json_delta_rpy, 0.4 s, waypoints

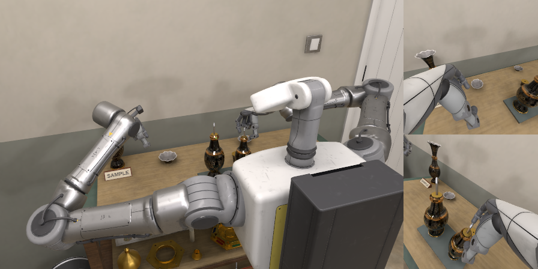R 535 -71 988, -8 24 -97, 94 34 0, 31, tips 14 18 124, 16 84 126, 7 47 80, -11 44 71. L 531 318 1035, 0 -50 -87, -100 0 0, 30, tips 14 -19 122, 16 -83 124, 7 -47 80, -11 -44 71. Base. Camera -466 381 1593, 85 -23 -48, -27 -96 -3

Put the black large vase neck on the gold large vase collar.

{"right": {"position": {"x": 19.0, "y": -23.2, "z": 35.2}, "rotation": {"roll": 0.7, "pitch": 0.2, "yaw": 2.0}, "grip": 0.31, "thumb": {"thumb_x": -0.4, "thumb_y": -1.0, "thumb_z": 0.4}, "index": {"index_x": -0.2, "index_y": 0.8, "index_z": 0.3}, "middle": {"middle_x": 0.0, "middle_y": 0.0, "middle_z": 0.4}, "ring": {"ring_x": 0.0, "ring_y": 0.0, "ring_z": 0.2}}, "left": {"position": {"x": -0.4, "y": 0.0, "z": 0.1}, "thumb": {"thumb_x": -0.7, "thumb_y": 0.0, "thumb_z": 0.0}, "index": {"index_x": 0.0, "index_y": -0.1, "index_z": 0.0}, "middle": {"middle_x": 0.0, "middle_y": 0.0, "middle_z": 0.1}, "ring": {"ring_x": 0.0, "ring_y": 0.5, "ring_z": -0.7}}}
